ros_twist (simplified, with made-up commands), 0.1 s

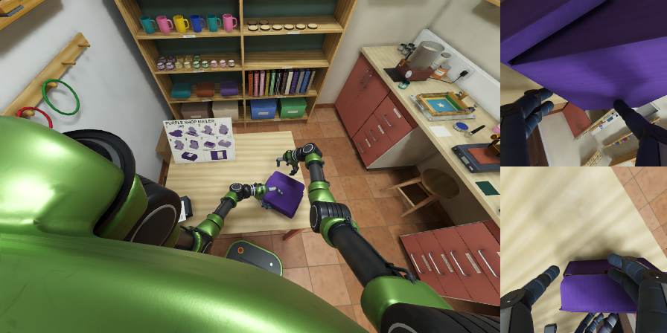R 625 18 946, -4 9 -99, -16 -98 -9, 70, tips 0 -44 145, 12 43 147, -12 43 146. L 438 17 894, 12 -74 -66, 72 -40 57, 87, tips 0 53 145, 12 -52 147, -12 -52 146. Base. Camera 96 26 1812, 46 19 -87, 38 -93 0

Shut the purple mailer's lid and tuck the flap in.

right_twist: {linear: {x: 0.000, y: 0.000, z: 0.000}, angular: {x: 0.00, y: 0.00, z: 0.00}}
right_gripper: {position: 0.071}
right_thumb: {thumb_x: 0.000, thumb_y: 0.000, thumb_z: 0.000}
right_index: {index_x: 0.000, index_y: 0.000, index_z: 0.000}
right_middle: {middle_x: 0.000, middle_y: 0.000, middle_z: 0.000}
left_twist: {linear: {x: 0.000, y: 0.000, z: 0.000}, angular: {x: 0.00, y: 0.00, z: 0.00}}
left_gripper: {position: 0.088}
left_thumb: {thumb_x: 0.000, thumb_y: 0.000, thumb_z: 0.000}
left_index: {index_x: 0.000, index_y: 0.000, index_z: 0.000}
left_middle: {middle_x: 0.000, middle_y: 0.000, middle_z: 0.000}
cmd_vel: {linear: {x: 0.000, y: 0.000}, angular: {z: 0.00}}
